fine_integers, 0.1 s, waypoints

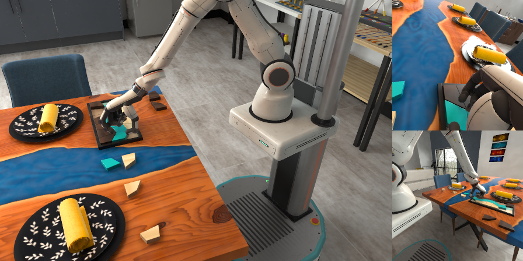R 582 -308 31, 17 19 -97, 77 -64 1, 28, tips 23 33 155, 24 101 157, 9 62 105, -14 59 91, -30 55 83. Base. Camera 897 762 798, -44 -69 -57, -84 54 0
58249,-30809,3132,-27349,-12767,-3540,2757,2308,3251,15481,2368,10097,15678,899,6180,10515,-1392,5892,9140,-3012,5529,8343,0,0,0

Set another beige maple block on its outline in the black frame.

60294,-23249,4106,-22381,-19704,-3018,2771,2299,3261,15480,2372,10104,15673,900,6165,10477,-1391,5765,9369,-2991,5537,8432,-2,53,0
